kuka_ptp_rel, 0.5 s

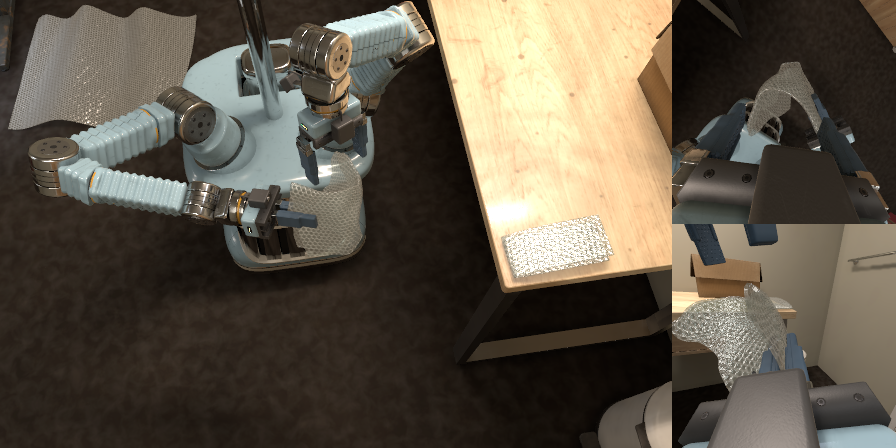R joints 46 47 91 123 -51 -11 -23, 467 70 883, 34 93 14, 90 -36 25, 9. L joints 0 16 59 62 -43 113 69, 418 127 989, 29 3 -96, 47 -88 12, 92. Torso joints 242. Camera 950 89 1930, -40 2 -91, 14 99 -4

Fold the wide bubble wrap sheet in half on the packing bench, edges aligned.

R: PTP_REL {A1 0.03, A2 0.10, A3 0.01, A4 -0.03, A5 -0.05, A6 0.06, A7 0.00}
R: GRIP(5.4)
L: PTP_REL {A1 19.29, A2 -17.39, A3 -5.57, A4 18.70, A5 19.74, A6 -27.45, A7 -1.67}
